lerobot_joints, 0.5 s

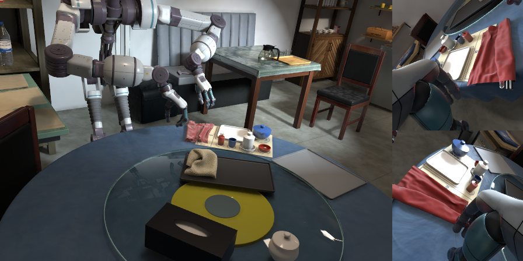R joints 92 23 -89 98 58 -60 29, 667 125 91, -10 -11 -99, 63 76 -15, 31, tips 22 33 153, 30 84 155, 6 84 155. L joints 36 84 -46 135 18 -66 70, 500 410 91, 3 23 -97, -100 -8 -4, 45, tips 22 -26 153, 30 -91 154, 6 -90 154. Torso joints 483. Base. Camera 2048 -608 794, -76 48 -43, 49 86 9
{"right_j1.pos": 92.4, "right_j2.pos": 23.2, "right_j3.pos": -88.8, "right_j4.pos": 97.6, "right_j5.pos": 57.6, "right_j6.pos": -60.3, "right_j7.pos": 28.6, "right_grip.pos": 26, "right_thumb_x.pos": 21.8, "right_thumb_y.pos": 32.5, "right_thumb_z.pos": 153.0, "right_index_x.pos": 29.6, "right_index_y.pos": 83.7, "right_index_z.pos": 154.5, "right_middle_x.pos": 5.7, "right_middle_y.pos": 84.1, "right_middle_z.pos": 154.7, "left_j1.pos": 36.0, "left_j2.pos": 83.7, "left_j3.pos": -46.2, "left_j4.pos": 135.0, "left_j5.pos": 17.5, "left_j6.pos": -65.6, "left_j7.pos": 69.6, "left_grip.pos": 37, "left_thumb_x.pos": 21.5, "left_thumb_y.pos": -25.7, "left_thumb_z.pos": 153.1, "left_index_x.pos": 30.2, "left_index_y.pos": -90.8, "left_index_z.pos": 154.5, "left_middle_x.pos": 5.8, "left_middle_y.pos": -90.3, "left_middle_z.pos": 154.3, "t1.pos": 482.6, "forward.pos": 0.0, "left.pos": 0.0, "turn_left.pos": 0.0}

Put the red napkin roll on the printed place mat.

{"right_j1.pos": 92.3, "right_j2.pos": 23.2, "right_j3.pos": -88.8, "right_j4.pos": 97.6, "right_j5.pos": 57.6, "right_j6.pos": -60.2, "right_j7.pos": 28.6, "right_grip.pos": 26, "right_thumb_x.pos": 21.7, "right_thumb_y.pos": 32.7, "right_thumb_z.pos": 153.0, "right_index_x.pos": 29.6, "right_index_y.pos": 83.5, "right_index_z.pos": 155.0, "right_middle_x.pos": 5.7, "right_middle_y.pos": 84.7, "right_middle_z.pos": 154.9, "left_j1.pos": 35.8, "left_j2.pos": 84.3, "left_j3.pos": -49.8, "left_j4.pos": 132.2, "left_j5.pos": 10.9, "left_j6.pos": -52.8, "left_j7.pos": 39.8, "left_grip.pos": 38, "left_thumb_x.pos": 21.7, "left_thumb_y.pos": -25.0, "left_thumb_z.pos": 153.7, "left_index_x.pos": 30.1, "left_index_y.pos": -90.3, "left_index_z.pos": 155.2, "left_middle_x.pos": 5.8, "left_middle_y.pos": -90.3, "left_middle_z.pos": 154.3, "t1.pos": 482.7, "forward.pos": 0.1, "left.pos": 0.2, "turn_left.pos": 0.0}
